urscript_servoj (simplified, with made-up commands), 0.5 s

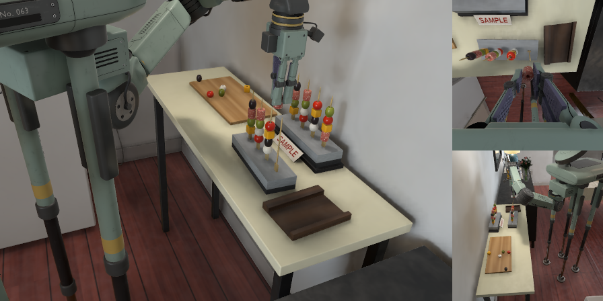R joints -13 115 63 110 56 104 -77, 469 -295 243, 0 0 -100, -51 -86 0, 20. Torso joints 597. Base. Camera -249 -710 598, 67 52 -53, 63 -78 4
servoj([-0.2339, 2.0112, 1.0976, 1.9209, 0.9743, 1.8107, -1.3389])
rq_move(213)
set_torso([0.597])
set_base([0.000, 0.000, 0.0000])

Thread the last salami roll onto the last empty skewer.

servoj([-0.2193, 2.0015, 1.1224, 1.9174, 0.9950, 1.7990, -1.3262])
rq_move(214)
